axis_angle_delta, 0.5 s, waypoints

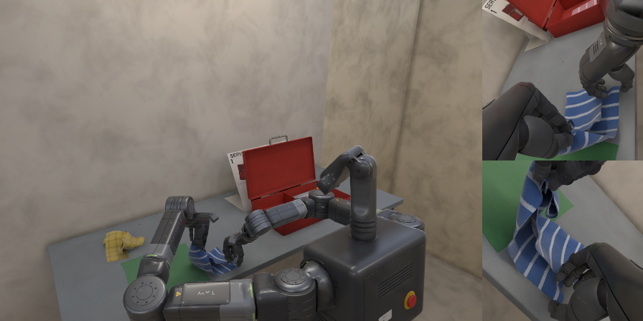R 467 122 31, 0 -1 -100, 98 20 0, 28, tips 15 26 124, 21 68 126, 4 68 125, -13 69 122, -28 70 109. L 500 230 127, 0 0 -100, -62 79 0, 0, tips 12 -36 125, 17 -49 125, 4 -49 126, -13 -47 122, -27 -49 109. Base. Camera -382 650 782, 78 -52 -34, -56 -83 -1

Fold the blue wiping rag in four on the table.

right position: 0.1 0.1 -1.3; rotation: 0.46 -0.87 -0.16 0.1; gripper: 2.7; thumb: 0.0 -0.1 0.0; index: 0.0 -0.1 0.0; middle: 0.0 0.0 0.0; ring: 0.0 0.0 0.0; little: 0.0 0.0 0.0
left position: 0.0 0.0 0.0; thumb: 0.5 -2.6 -1.0; index: 0.2 1.4 -0.6; middle: 0.1 0.8 -0.4; ring: 0.0 -0.1 0.0; little: 0.0 0.0 0.0
base: 0.0 0.0 0.0
